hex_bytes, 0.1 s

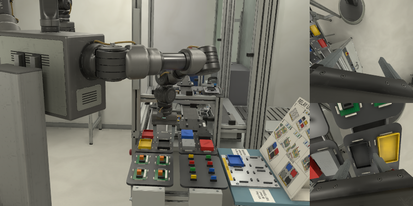R 51 545 1390, 0 100 0, -100 0 5, 69. L -435 161 1588, 0 100 0, -85 0 53, 110. Base. Camera 598, 1 26 97, 100 -2 0

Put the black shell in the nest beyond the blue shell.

80380084E8008008005F2800800800800800800000800800800
